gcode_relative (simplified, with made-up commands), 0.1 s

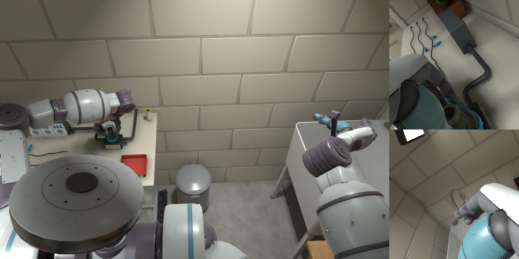R 379 -679 570, 91 -12 -40, -17 -98 -8, 119, tips 21 -14 152, 30 130 154, 6 130 155. L 762 189 116, 0 0 -100, -2 -100 0, 48, tips 21 -23 153, 30 -93 155, 6 -89 154. Base. Camera -195 -202 1205, 66 -3 -75, -4 -100 0

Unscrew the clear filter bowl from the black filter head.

T2 G91 G1 X0.0 Y0.0 Z0.0 A0.0 B0.0 C0.0 S60.9
T2 M100 (thumb) -0.1 1.4 -0.2
T2 M100 (middle) 0.0 -1.8 1.0
